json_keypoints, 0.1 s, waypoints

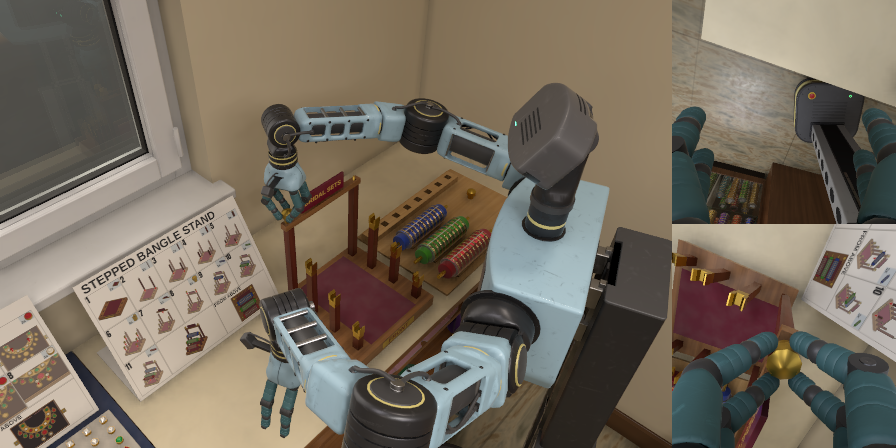R 578 -64 324, 0 0 -100, 100 8 0, 8, tips 19 -12 131, 19 12 131, -19 11 131, -19 -12 131. L 368 301 256, 0 0 -100, 0 -100 0, 112, tips 19 66 131, 19 -66 131, -19 -66 131, -19 66 131. Base. Camera 50 791 1174, 32 -67 -66, -90 -43 0
{"right": {"points": [578.6, -63.5, 443.9, 564.2, -65.0, 324.0, 592.0, -62.9, 323.8], "thumb": [18.5, -11.9, 130.8], "index": [18.6, 12.1, 130.9], "middle": [-18.6, 11.1, 131.1], "ring": [-18.6, -11.5, 130.8]}, "left": {"points": [368.0, 301.0, 375.6, 367.7, 234.9, 255.7, 367.7, 366.6, 255.4], "thumb": [18.6, 66.1, 131.0], "index": [18.6, -66.2, 131.0], "middle": [-18.6, -66.2, 131.0], "ring": [-18.6, 66.2, 131.0]}, "base": [0.0, 0.0, 0.000]}

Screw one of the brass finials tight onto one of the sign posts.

{"right": {"points": [578.7, -63.6, 443.9, 567.7, -64.9, 323.9, 588.6, -63.3, 323.9], "thumb": [18.5, -8.0, 130.8], "index": [18.6, 8.2, 130.9], "middle": [-18.6, 6.3, 131.1], "ring": [-18.6, -7.7, 130.8]}, "left": {"points": [367.9, 300.0, 375.8, 367.8, 234.0, 255.8, 367.8, 365.7, 255.7]}, "base": [0.4, -0.1, 0.001]}
